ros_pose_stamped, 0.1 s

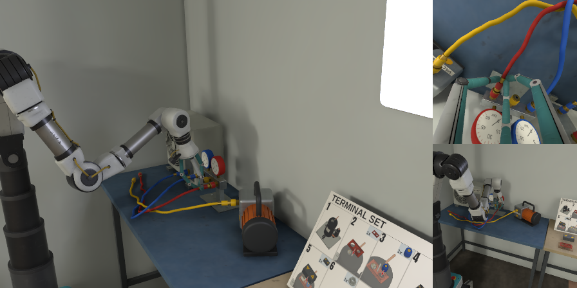R 607 -271 115, 29 3 -96, 14 99 7, 8, tips 0 -18 197, 9 -1 201, 5 1 197. Base. Camera -145 -1714 815, 47 82 -31, 86 -51 -4
pose: {position: {x: 0.6071, y: -0.2713, z: 0.1146}, orientation: {x: 0.072, y: 0.986, z: 0.024, w: 0.146}}
gripper: {position: 0.0084}
thumb: {thumb_x: 0.0000, thumb_y: -0.0175, thumb_z: 0.1975}
index: {index_x: 0.0092, index_y: -0.0009, index_z: 0.2012}
middle: {middle_x: 0.0048, middle_y: 0.0013, middle_z: 0.1969}
base: {forward: 0.0000, left: 0.0000, turn_left: 0.000}

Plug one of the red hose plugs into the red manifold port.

pose: {position: {x: 0.6235, y: -0.2693, z: 0.1173}, orientation: {x: 0.068, y: 0.986, z: 0.026, w: 0.152}}
gripper: {position: 0.0557}
thumb: {thumb_x: 0.0000, thumb_y: 0.0137, thumb_z: 0.1855}
index: {index_x: -0.0388, index_y: -0.0227, index_z: 0.1712}
middle: {middle_x: 0.0380, middle_y: -0.0220, middle_z: 0.1735}
base: {forward: 0.0003, left: 0.0001, turn_left: 0.000}
